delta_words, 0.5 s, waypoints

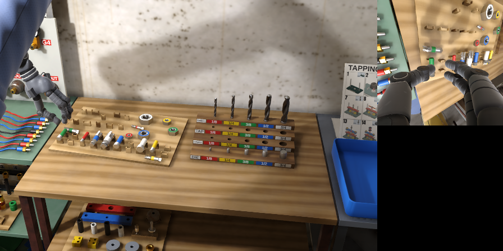R -459 870 1446, 46 88 -7, 85 -47 -25, 21, tips 0 -23 177, 15 21 178, -15 21 179. Base. Camera 967, 0 53 85, 100 -1 0

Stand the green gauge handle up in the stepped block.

R left 20 down 24 near 2 tipnear 6 ccw 1 tipright 1i500500500m500500500 B500500500
